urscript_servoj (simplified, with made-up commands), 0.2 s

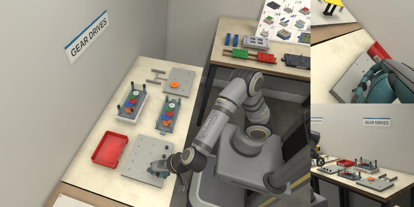R joints 1 25 62 109 -71 56 95, 404 309 33, 4 0 -100, 100 1 4, 3, tips 16 29 90, 15 50 91, 5 38 53. Torso joints 386. Base. Camera 317 586 791, 21 -62 -75, -95 -31 -1
servoj([0.0227, 0.4283, 1.0808, 1.9022, -1.2338, 0.9759, 1.6593])
rq_move(246)
set_thumb([0.016, 0.029, 0.090])
set_index([0.015, 0.050, 0.091])
set_middle([0.005, 0.038, 0.053])
set_torso([0.386])
set_base([0.000, 0.000, 0.0000])

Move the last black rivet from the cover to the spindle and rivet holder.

servoj([0.0112, 0.4377, 1.0708, 1.9062, -1.2479, 0.9740, 1.6747])
rq_move(253)
set_thumb([0.017, 0.036, 0.087])
set_index([0.017, 0.043, 0.087])
set_base([0.000, 0.000, 0.0002])
